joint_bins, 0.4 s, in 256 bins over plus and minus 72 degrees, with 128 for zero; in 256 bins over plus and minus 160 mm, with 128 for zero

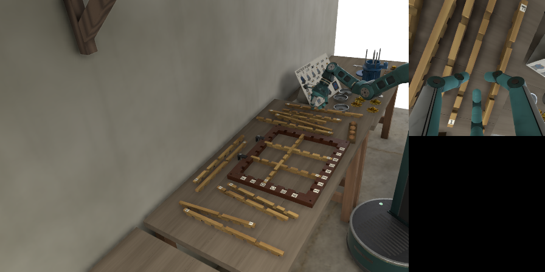R joints 86 41 66 44 -102 79, 201 -543 74, 9 -25 -97, -94 -35 0, 35, tips 0 -26 153, 22 13 152, -23 13 153. Torso joints 693. Base. Camera 1469 905 1072, -29 -80 -52, -90 41 -12

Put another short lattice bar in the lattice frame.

126 136 105 127 132 109 61 128 128 128 128 128 128 128 128 128 128 128 128 128
